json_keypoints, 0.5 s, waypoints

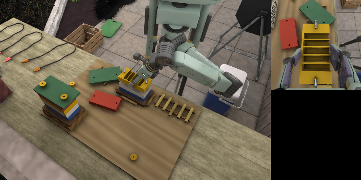R 493 -143 135, -17 -47 -87, -94 34 -1, 74. Base. Camera 1076 -22 824, -59 -13 -80, -21 98 0
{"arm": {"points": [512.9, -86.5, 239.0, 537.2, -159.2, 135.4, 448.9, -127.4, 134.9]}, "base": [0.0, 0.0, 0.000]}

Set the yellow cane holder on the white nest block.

{"arm": {"points": [513.3, -86.0, 219.1, 533.4, -157.0, 115.4, 453.9, -128.5, 114.9]}, "base": [0.0, -0.1, 0.000]}
